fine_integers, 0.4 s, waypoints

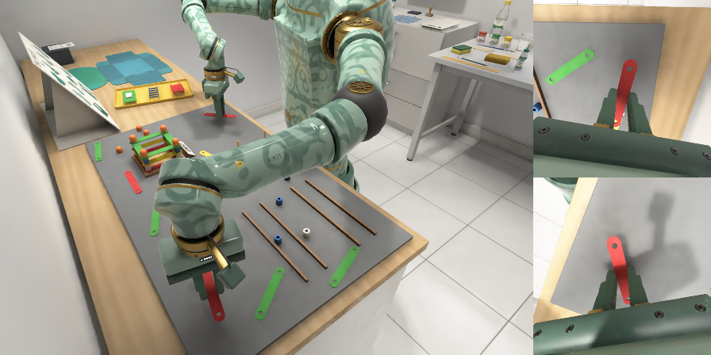R 371 -75 46, 0 0 -100, 48 88 0, 17. L 516 602 88, 1 0 -100, 100 9 1, 17. Base. Camera 508 908 550, -22 -75 -63, -95 30 -2
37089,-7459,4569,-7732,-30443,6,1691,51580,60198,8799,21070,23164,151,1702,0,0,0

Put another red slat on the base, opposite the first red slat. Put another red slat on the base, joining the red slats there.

37767,-6365,8951,-15127,-27586,56,902,50923,46714,12613,19867,24234,-111,1001,-7,-8,2
